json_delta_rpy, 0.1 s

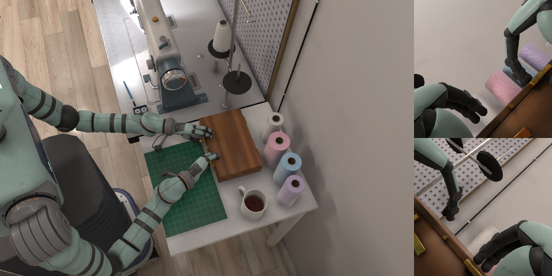R 539 -130 54, 72 13 -68, 67 12 73, 26, tips 13 21 104, 18 59 105, 4 60 106. L 557 -38 50, 63 -47 -62, -49 37 -79, 62, tips 13 -2 105, 18 -76 105, 3 -77 105. Base. Camera 269 -554 1195, 23 40 -89, 88 -48 1

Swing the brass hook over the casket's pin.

{"right": {"grip": 0.28, "index": {"index_x": 0.1, "index_y": -1.1, "index_z": 0.4}, "middle": {"middle_x": 0.0, "middle_y": -1.0, "middle_z": 0.1}}, "left": {"position": {"x": 1.1, "y": -0.8, "z": 5.3}, "grip": 0.63}}
